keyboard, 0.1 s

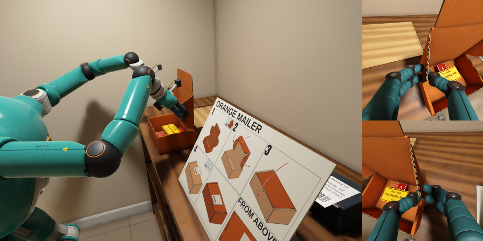R -23 323 864, 46 76 45, 57 13 -81, 0, tips 0 -6 144, 12 7 146, -12 11 145. L -94 308 1115, 64 75 -15, -8 -14 -99, 0, tips 0 9 144, 12 -4 146, -12 -7 145. Base. Camera 1333, -3 37 93, 100 8 0

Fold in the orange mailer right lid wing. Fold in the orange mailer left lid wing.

R> a2 w4 e3 L> s5 q3
